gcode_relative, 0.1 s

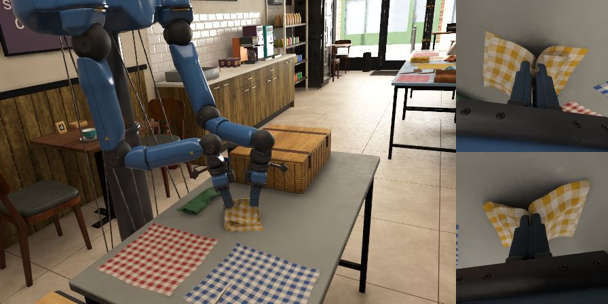R 418 -51 863, 17 9 -98, -50 87 0, 3. L 494 -6 862, -16 -10 -98, 50 -87 1, 10. Base. Camera 993 -974 1451, -49 80 -34, 87 49 -7

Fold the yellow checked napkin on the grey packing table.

T1 G91 G1 X2.0 Y-0.3 Z7.8 A0.2 B-0.4 C1.2 S5.3
T2 G91 G1 X0.8 Y1.4 Z8.5 A0.0 B-0.1 C0.9 S5.3
